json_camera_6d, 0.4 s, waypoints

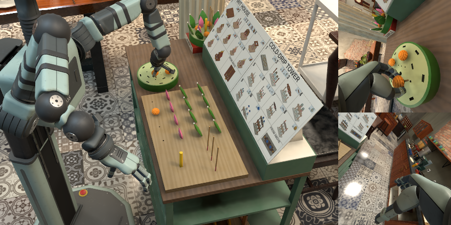R -101 165 962, 2 73 68, 97 15 -18, 81, tips 13 -10 103, 18 89 104, 3 90 105, -11 90 102. L -68 -196 1866, -32 63 70, -23 67 -71, 26, tips 13 -19 105, 20 -57 105, 6 -58 105, -8 -34 53. Base. Camera 1214, -2 -73 -68
{"right": {"position": [-0.101, 0.165, 0.962], "rotation": [0.236, -0.667, 0.707, 0.972, 0.149, -0.183], "gripper": 0.081, "thumb": [0.013, -0.010, 0.103], "index": [0.018, 0.089, 0.104], "middle": [0.003, 0.090, 0.105], "ring": [-0.011, 0.090, 0.102]}, "left": {"position": [-0.068, -0.196, 1.866], "rotation": [0.918, 0.391, 0.067, -0.233, 0.667, -0.708], "gripper": 0.026, "thumb": [0.013, -0.019, 0.105], "index": [0.020, -0.057, 0.105], "middle": [0.006, -0.058, 0.105], "ring": [-0.008, -0.034, 0.053]}, "base": [0.000, 0.000, 0.000]}

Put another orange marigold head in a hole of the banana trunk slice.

{"right": {"position": [-0.101, 0.166, 0.962], "rotation": [0.236, -0.668, 0.706, 0.972, 0.148, -0.184], "gripper": 0.081, "thumb": [0.013, -0.010, 0.103], "index": [0.018, 0.089, 0.104], "middle": [0.003, 0.090, 0.105], "ring": [-0.011, 0.090, 0.102]}, "left": {"position": [-0.067, -0.191, 1.869], "rotation": [0.866, 0.480, 0.141, -0.231, 0.633, -0.739], "gripper": 0.022, "thumb": [0.013, -0.022, 0.104], "index": [0.020, -0.056, 0.105], "middle": [0.005, -0.057, 0.104], "ring": [-0.008, -0.034, 0.054]}, "base": [0.000, 0.000, 0.000]}
